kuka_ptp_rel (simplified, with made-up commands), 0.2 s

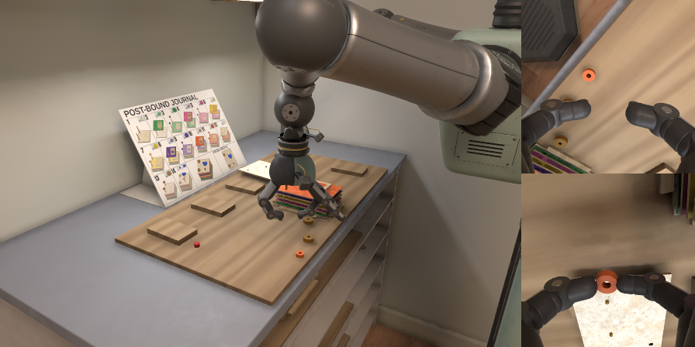R joints 107 23 -122 93 -63 14 77, 560 -139 922, 1 0 -100, 13 99 0, 14, tips 0 -18 129, 23 94 136, 0 14 130, -23 93 137. L joints 124 59 -125 138 -74 8 22, 370 275 977, -1 0 -100, 79 61 -1, 28, tips 0 24 129, 23 -101 130, 0 -22 131, -23 -103 129. Torso joints 749. Base. Camera 49 948 1373, 47 -80 -37, -86 -51 1

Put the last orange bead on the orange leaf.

R: PTP_REL {A1 1.85, A2 -1.54, A3 1.24, A4 1.18, A5 -1.07, A6 1.45, A7 -2.76}
R: GRIP(0.0)
L: PTP_REL {A1 -5.00, A2 -2.87, A3 -0.56, A4 0.23, A5 3.02, A6 -4.85, A7 -0.79}
L: GRIP(27.9)
